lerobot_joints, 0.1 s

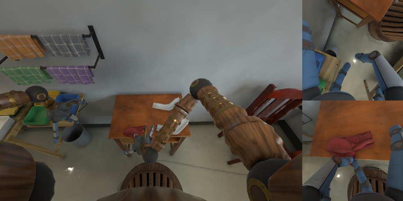R joints 5 69 -141 124 4 -83 -74, 375 88 -1, 54 31 -78, -54 -59 -60, 0, tips 0 -10 179, 135 0 166, 0 9 181, -135 0 166. L joints 88 97 -121 118 -93 58 -79, 447 517 143, -2 -8 -100, -27 -96 8, 28, tips 0 24 179, 146 0 157, 0 -24 179, -144 0 160. Torso joints 407. Base. Head 0 54. Camera 99 -5 862, 58 0 -81, 0 -100 0
{"right_j1.pos": 4.8, "right_j2.pos": 69.3, "right_j3.pos": -141.0, "right_j4.pos": 123.8, "right_j5.pos": 4.4, "right_j6.pos": -83.1, "right_j7.pos": -74.0, "right_grip.pos": 0, "right_thumb_x.pos": 0.0, "right_thumb_y.pos": -10.2, "right_thumb_z.pos": 178.6, "right_index_x.pos": 135.0, "right_index_y.pos": 0.0, "right_index_z.pos": 165.8, "right_middle_x.pos": 0.2, "right_middle_y.pos": 8.7, "right_middle_z.pos": 180.6, "right_ring_x.pos": -135.2, "right_ring_y.pos": -0.1, "right_ring_z.pos": 165.7, "left_j1.pos": 88.2, "left_j2.pos": 96.6, "left_j3.pos": -120.9, "left_j4.pos": 117.9, "left_j5.pos": -93.4, "left_j6.pos": 58.4, "left_j7.pos": -78.5, "left_grip.pos": 14, "left_thumb_x.pos": 0.0, "left_thumb_y.pos": 23.9, "left_thumb_z.pos": 178.8, "left_index_x.pos": 146.3, "left_index_y.pos": 0.0, "left_index_z.pos": 157.4, "left_middle_x.pos": 0.0, "left_middle_y.pos": -23.8, "left_middle_z.pos": 178.7, "left_ring_x.pos": -143.6, "left_ring_y.pos": 0.0, "left_ring_z.pos": 159.8, "t1.pos": 406.7, "forward.pos": 0.0, "left.pos": 0.0, "turn_left.pos": 0.0, "pan.pos": -0.1, "tilt.pos": 54.5}

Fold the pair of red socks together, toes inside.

{"right_j1.pos": 4.7, "right_j2.pos": 69.3, "right_j3.pos": -140.9, "right_j4.pos": 123.7, "right_j5.pos": 4.7, "right_j6.pos": -82.9, "right_j7.pos": -74.0, "right_grip.pos": 0, "right_thumb_x.pos": 0.0, "right_thumb_y.pos": 0.4, "right_thumb_z.pos": 172.8, "right_index_x.pos": 126.9, "right_index_y.pos": 0.0, "right_index_z.pos": 170.8, "right_middle_x.pos": 0.2, "right_middle_y.pos": -10.1, "right_middle_z.pos": 168.7, "right_ring_x.pos": -127.1, "right_ring_y.pos": -0.1, "right_ring_z.pos": 170.7, "left_j1.pos": 88.2, "left_j2.pos": 96.7, "left_j3.pos": -120.9, "left_j4.pos": 117.9, "left_j5.pos": -93.4, "left_j6.pos": 58.4, "left_j7.pos": -78.5, "left_grip.pos": 14, "left_thumb_x.pos": 0.0, "left_thumb_y.pos": 24.1, "left_thumb_z.pos": 179.1, "left_index_x.pos": 145.8, "left_index_y.pos": 0.0, "left_index_z.pos": 157.0, "left_middle_x.pos": 0.0, "left_middle_y.pos": -24.3, "left_middle_z.pos": 178.8, "left_ring_x.pos": -146.5, "left_ring_y.pos": 0.0, "left_ring_z.pos": 157.1, "t1.pos": 406.5, "forward.pos": -0.1, "left.pos": 0.1, "turn_left.pos": 0.0, "pan.pos": -0.1, "tilt.pos": 54.5}
